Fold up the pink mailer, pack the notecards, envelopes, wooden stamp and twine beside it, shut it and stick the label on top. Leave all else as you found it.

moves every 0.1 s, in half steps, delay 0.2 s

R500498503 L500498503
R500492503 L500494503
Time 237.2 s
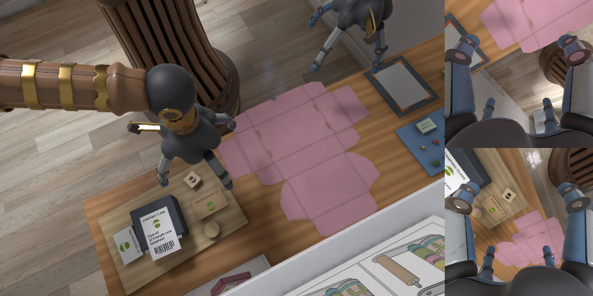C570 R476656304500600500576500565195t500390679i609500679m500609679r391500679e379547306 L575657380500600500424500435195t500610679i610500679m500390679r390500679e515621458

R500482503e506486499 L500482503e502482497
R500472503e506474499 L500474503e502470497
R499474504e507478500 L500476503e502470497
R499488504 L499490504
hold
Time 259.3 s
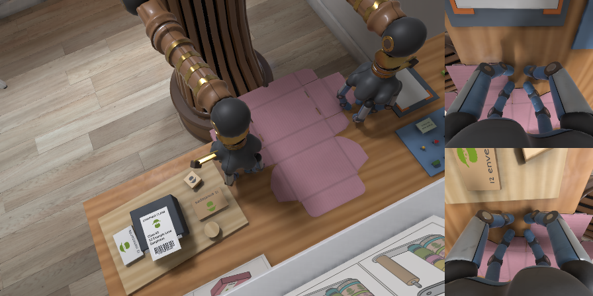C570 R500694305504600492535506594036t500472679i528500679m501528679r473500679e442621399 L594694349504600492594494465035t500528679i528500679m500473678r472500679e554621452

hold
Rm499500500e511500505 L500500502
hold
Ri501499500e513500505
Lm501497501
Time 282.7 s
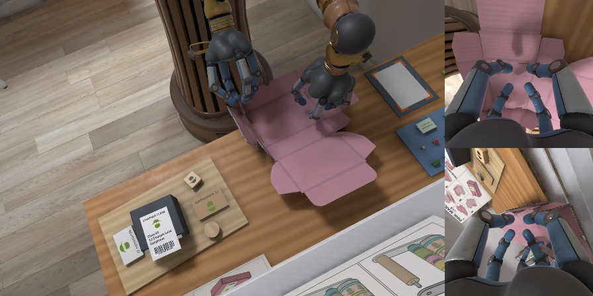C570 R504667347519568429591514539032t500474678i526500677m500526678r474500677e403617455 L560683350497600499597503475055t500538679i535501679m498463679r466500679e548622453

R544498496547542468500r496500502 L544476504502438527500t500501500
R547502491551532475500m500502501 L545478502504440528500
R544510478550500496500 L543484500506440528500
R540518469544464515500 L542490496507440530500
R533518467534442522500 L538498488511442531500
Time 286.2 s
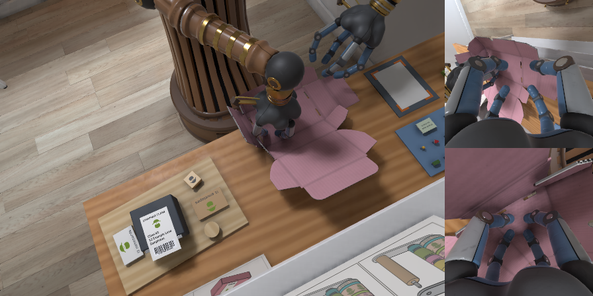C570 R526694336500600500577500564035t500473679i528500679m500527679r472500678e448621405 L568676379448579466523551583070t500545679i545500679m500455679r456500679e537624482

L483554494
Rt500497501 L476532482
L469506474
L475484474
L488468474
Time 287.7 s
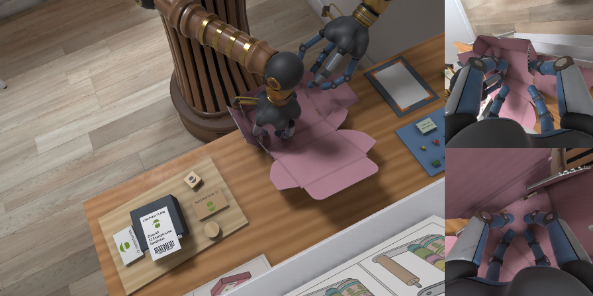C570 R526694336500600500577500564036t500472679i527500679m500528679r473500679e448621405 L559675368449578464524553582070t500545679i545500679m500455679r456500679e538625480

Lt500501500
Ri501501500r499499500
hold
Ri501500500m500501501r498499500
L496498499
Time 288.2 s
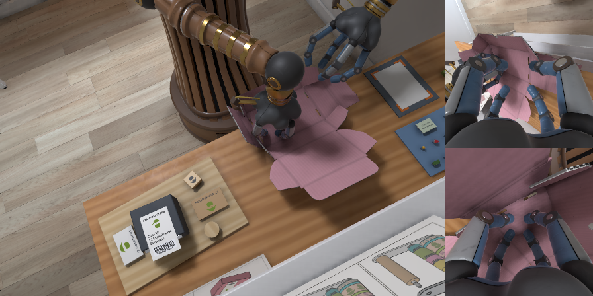C570 R526694336500600500577500564036t500473679i527501679m500528679r473500679e448621405 L565673371449578464524553581070t500544679i545500679m500455679r456500679e538625480

Rr499500500
Rt500497501r501500500
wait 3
Ri501500501m500501501r500501500
Le509500504
hold
Le511500505
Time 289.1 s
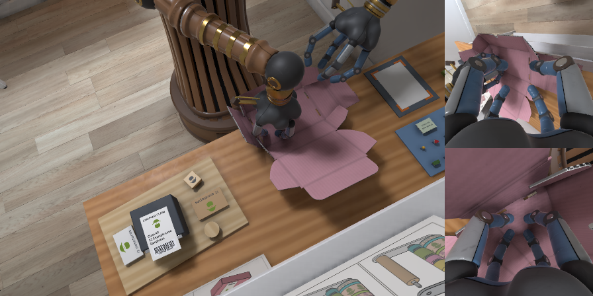C570 R527694336500600500577500564036t500472679i528500679m500528679r472500679e448621405 L564673371449578464524553581070t500544679i545500679m500455679r456500679e538625480

hold
Le511498505
Ri501499500
hold
Le511500505
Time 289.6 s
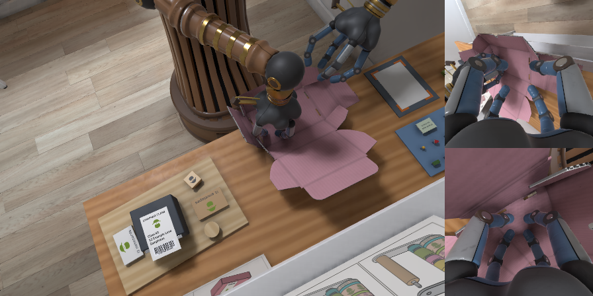C570 R527694336500600500577500564036t500472679i528500679m500528679r472500679e448621405 L564673371449578464524553582070t500544679i545500679m500455679r456500679e541624481

Ri501500501
Rt500498501i501500501 Le511500505
L498500501
Le513500505
hold
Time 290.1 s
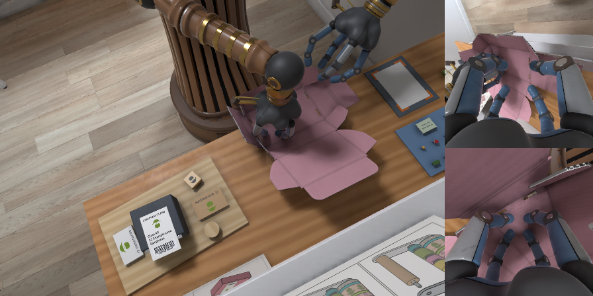C570 R527694336500600500577500564036t500472679i528500679m500528679r472500679e448621405 L564673371449578464524553582070t500544679i545500679m500455679r456500679e543624483

L501502515496498491500t500495500i494500500m500505500r506500500e512496536
L509504539490494475500t500490500i489500500m500511500r512500500e511486591
Rt500499502 L515506557484490463500t500489500i488500500m500511500r513500500
Rr500499500 L518508564483488459500t500490500i493500500m500511500r506500500
L516512563484486457500t500496500i494500500m500505500r505500499
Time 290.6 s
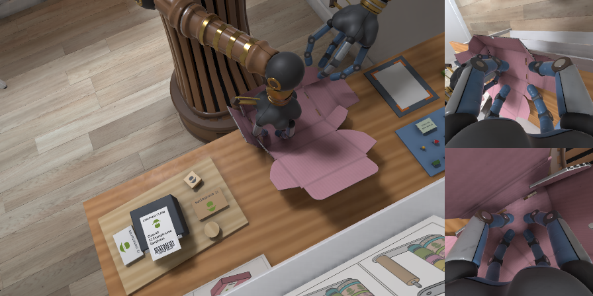C570 R527694336500600500577500564036t500472679i528500679m500528679r472500679e448621405 L565674374456581461527553580061t500539679i540500679m500459679r460500679e546623493

Rt500498501 L514518561482482455500t500500499i498500499m500501499
L514526553482478455500t500493497i487500495m500511495r515500495
L509536533485472461500t500499500i497500499m500502499r502500499
L504544517488468466500t500492497i487500494m500513495r512500494
Rt500498500i500501500 L504548509489468469500t500485493i478500488m500522489r520500488
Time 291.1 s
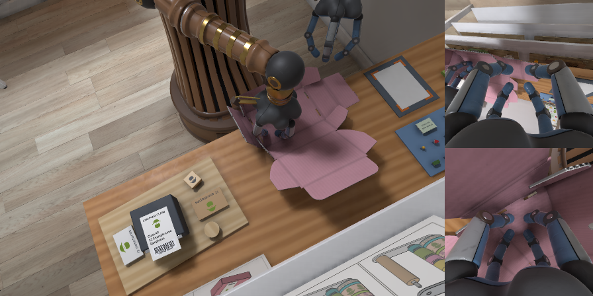C570 R527693336500600500577500564036t500472679i528500679m500528679r472500679e448621405 L572678390497584445537552577040t500530677i529500678m500470677r472500678e542612527

L502546500488470472500t500500501i500500501m500499501r500500501e418496489
L501542496489472477500t500508505i513500507m500488507r487500507e429502477
L501540494491472479500m500484508e432504467
L502540492489474479500t500505502e430506458
L508530475484482480500e438510450
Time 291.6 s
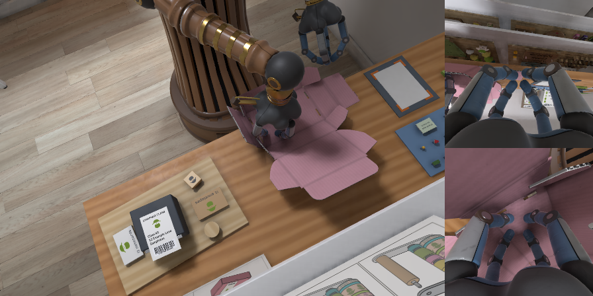C570 R527694336500600500577500564036t500472679i528499679m500528679r472500679e448621404 L576690392534573441529551581027t500525677i520500675m500478675r480500675e523609529

L514520458480490481500e463516448
L518510449483498486500e499520454
L518500449491504487500e515520463
L513476462509518480500
Rt500499501i500502500m501501500 L499454477527534465500
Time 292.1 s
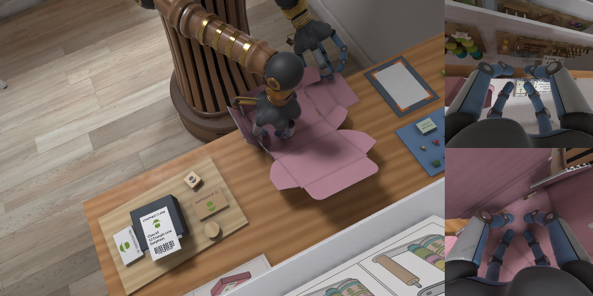C570 R526694336500600500577500564036t500472679i528500679m500528679r472500679e448621404 L579697384553557438527558577040t500530679i529500679m500471679r471500679e512613517

Rr500501500 L489448487535542457500
L485450486535544457500
L479454483535544457500
L474456481535544455500i499499499
L467460482535546457500i499499499
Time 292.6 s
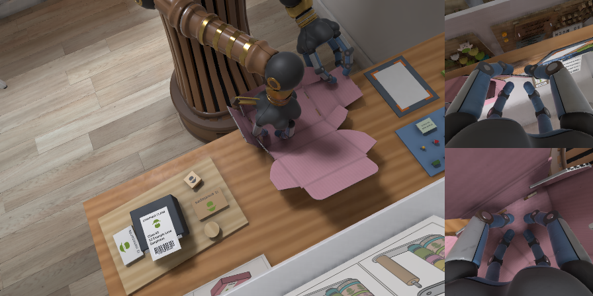C570 R526694336500600500577500564036t500473679i528500679m500528679r472500679e448621404 L579687376551555434564527572040t500530679i530501679m500470679r471500679e526614520

L463462481535546457500
Rr499500501 L458464478533546457500
Ri500501501m500500501 L450466476533546458500i497498499
L444470476533546458500
Rm500499501 L438476477530546460500i496498498
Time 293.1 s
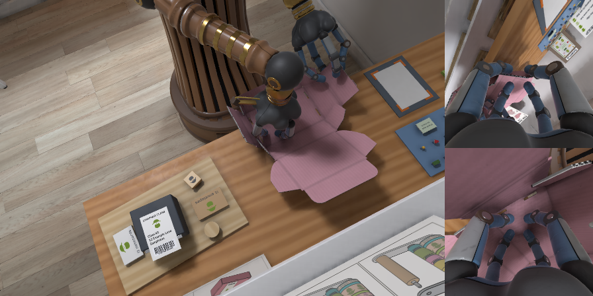C570 R526694336500600500577500564036t500473679i528500679m500528679r473500679e448621405 L570676371545557431589475537040t500530679i532501680m500470679r471500679e541615521

L434486476529546464500i495499498
Rt500498501 L433496478529548466500
L433506478526548467500i494498498
L435516480526548469500
L439526481530548470500
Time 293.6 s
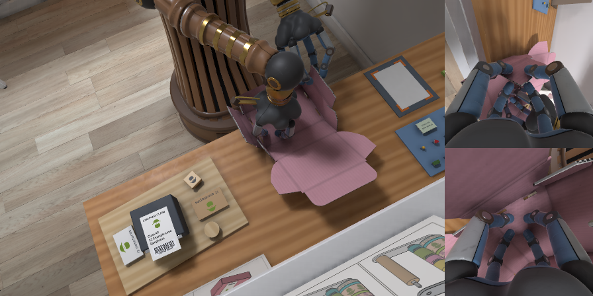C570 R527693336500600500577500564036t500472679i528500679m500528679r473500679e448621405 L554671365536562430578439486040t500530679i532501679m500470679r471500679e551617515

L443530482532548471500i495498498
L462522489521532482500
Rt500499501m500501500r499501500 L488506497505508497500
Ri501501500 L524484510484476517500i495497498
L557466520467448533500i495496498
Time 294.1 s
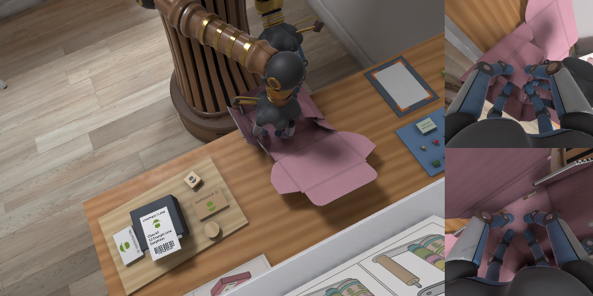C570 R527693336500600500577500564036t500472679i527500679m500527679r472500679e448621405 L539678360525570434545431444040t500530679i530501679m500470679r471500679e555620505

L578468527461436542500
L583480530461436544500
L587498531460436546500i500499500
Rt500498501 L580508534462438546500i501500500
Rm500499500 L534488547474460531500i503501501
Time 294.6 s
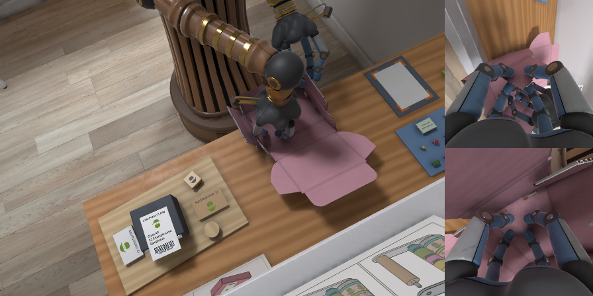C570 R526694336500600500577500564036t500473679i528501679m500528679r472500679e448621405 L554672365536562430579440488040t500530679i526498677m500470679r471500679e551617515

Rr499500500 L484460560i503502502
L473464545i503502501
Ri501500500
Rr500499500
hold
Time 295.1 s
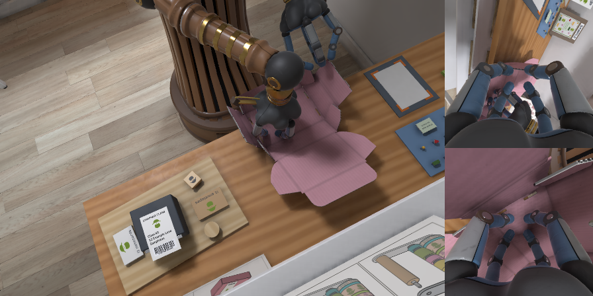C570 R526694336500600500577500564036t500472679i528501679m500528679r472500679e448621405 L561667377542558430589461522040t500530679i529500679m500470679r471500679e545611528

hold
R497492505500508500500i500499500r501500500 L516492510497476530500
R499476506500520500500t500497501 L533484518494454560500
R502476507500540498500t500499500 L538482521493446572500
R504488511500558498500t500501499 L538484521495446573500
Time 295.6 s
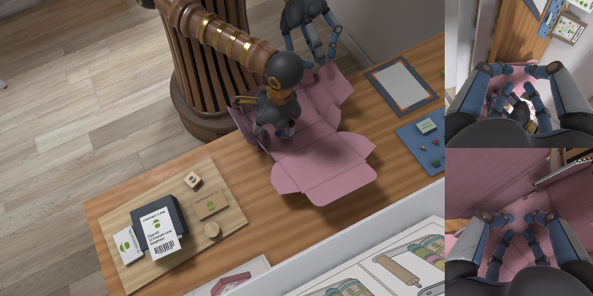C570 R526693337499600500579501562037t500471680i528500679m500528679r472500679e448622405 L563667377542561433591469529040t500530679i530500679m500470679r471500679e543612527

R505496512500566500500t500502499 L540484522495448573500
R506498510500568500500 L540484522495448573500
R504500509500566500500 L541486516497446571500
R504502511500564500500 L541488510501446572500
R504508509500560500500 L540492503505446573500
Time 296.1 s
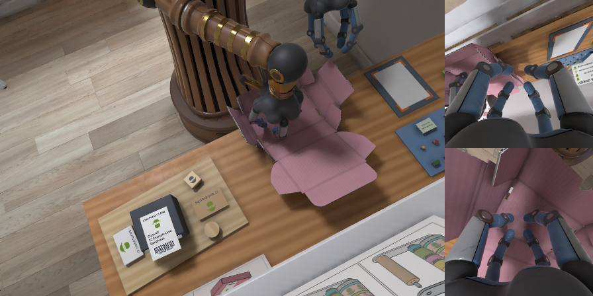C570 R528690339500600500599500514036t500472679i528500679m500527679r472500679e448622406 L573663383523581446564529571040t500530679i530500679m500470679r471500679e535614523

R504514509500552498500 L537494499508448572500
R501520504500530498500 L537496492511450573500
R498524501500510500500 L536498486515450574500
R498516501 L535500482519450575500
Ri500501500 L534502479519452575500
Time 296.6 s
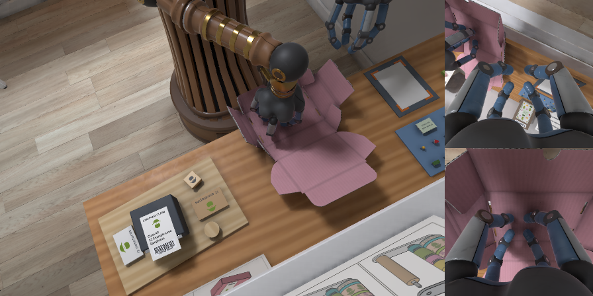C570 R529693341500600500594500466036t500472679i528500679m500527679r473500679e448622407 L582662384489588454493546589040t500530679i530500679m500470679r471500679e533621501

Rm499501500 L534502477519452575500
Rr499500501 L534502479519452575500
Ri500501501m499501501 L532504479519452575500
Rt500500501m499501501 L529504482517456568500
L517500490511474542500
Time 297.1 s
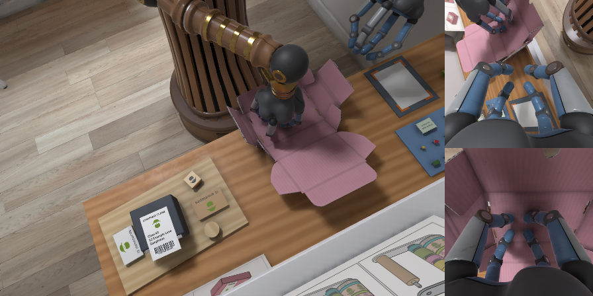C570 R529694341500600500594500465035t500472678i528499678m500527678r473500678e449622407 L591661378451574454434503575040t500530679i530500679m500470679r471500679e544625475

Rm499502501 L503498497503490513500
hold
Ri500502501
Rr498500501 Lm500499500r499500500
Rm499502501 Lt500516504i516500504m500484504r483500504
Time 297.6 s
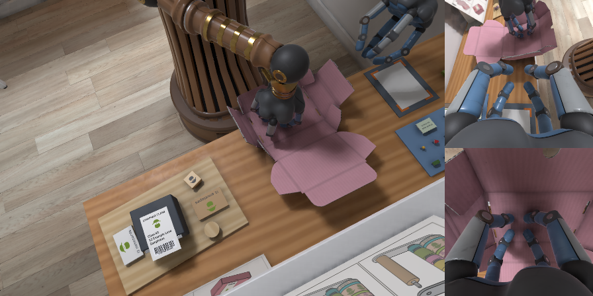C570 R529694341499600500594501465035t500473679i528500679m500527679r473500679e449622407 L594661375439560448423473558040t500530679i530500679m500470679r471500679e550624469

Lt500552505i552500505m500447505r447500505
Lt500582493i585500494m500416494r416500494
Lt500580480i582500484m500418484r418500484
Rt500499500 Lt500554476i561500477m500440477r440500477
Lt500526484i531500483m500469483r469500483
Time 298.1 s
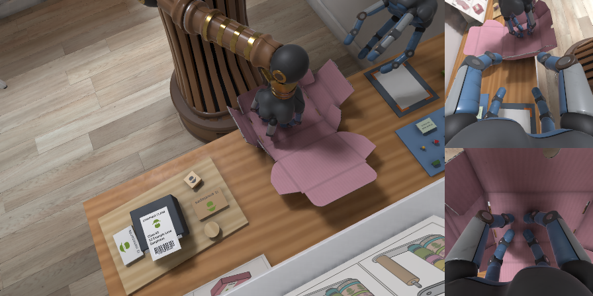C570 R529694341500600500594500465035t500473679i527500679m500527679r473500679e449622407 L594661375440560448423473558140t500582684i578500685m500422685r422500685e549624469

Rm500503501
Ri501502501 Lt500511492
Lt500504495
Lt500501497
Lt500497502i499500500m500501500r501500500
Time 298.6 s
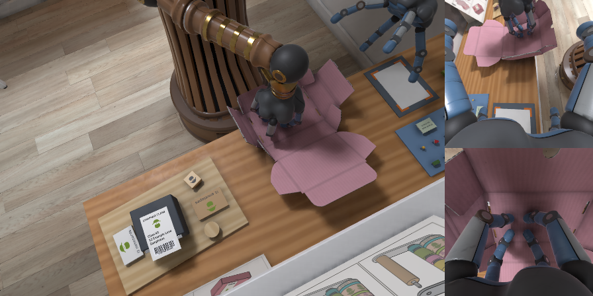C570 R529694341500600500594500465036t500472679i527499679m500528679r472500679e449622407 L594661375440560448423474558195t500635661i638500662m500363662r362500662e549624469

Rt500499501 L475498484503504515500i498500501m500502501r502500501
Ri502503501 L444496460503508538500t500490506i487500508m500513508r513500508
L425494445504510550500t500499501i497500501m500503501r503500501
R498514501 L420494446504510552500t500495503i487500507m500512507r512500507
L429506452501510546500t500506496i503500497m500496497r497500497
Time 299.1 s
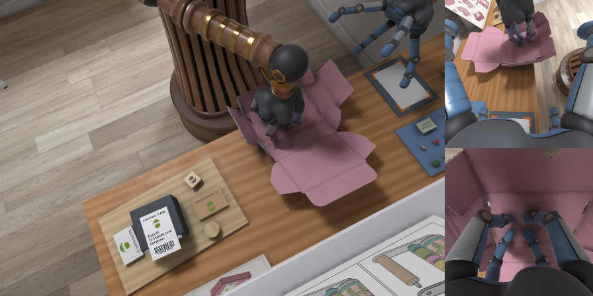C570 R529694341500600500594500465036t500473679i527500679m500528679r472500679e449622407 L588661371431552450429463560195t500631663i634500664m500366664r366500664e551624465

Rr498501501 L441526461497508536500t500502500i503500498m500497498r497500498
L461546474492504523500t500503499i507500496m500494496r494500496
Rm500502502 L480558487489502510500
L489562495489500502500
L489560493490500500500
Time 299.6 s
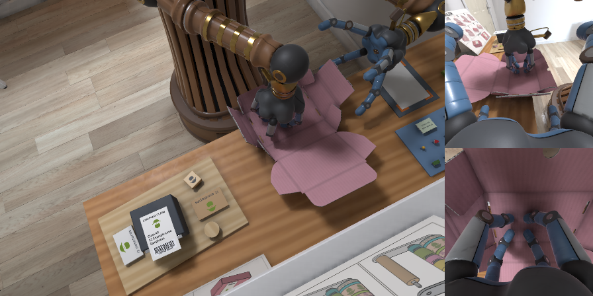C570 R529694341500600500594500465036t500473679i527500679m500528679r472500679e449622407 L571665360412522457453440565195t500632663i632500665m500368665r368500665e556622455

L480542491492500498500
Ri503502501 L468516486
L462504485
Rr498501501 L462498485
L463498483
